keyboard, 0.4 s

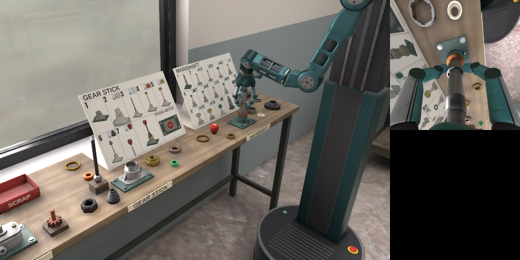R 244 631 1505, 0 100 0, 2 0 -100, 34, tips 0 -25 153, 23 13 152, -21 12 153. Base. Camera 739, 1 46 89, 100 -2 0

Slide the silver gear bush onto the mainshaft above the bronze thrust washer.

> r24 z23 thumb 0 -14 1 index 13 8 0 middle -13 8 -1
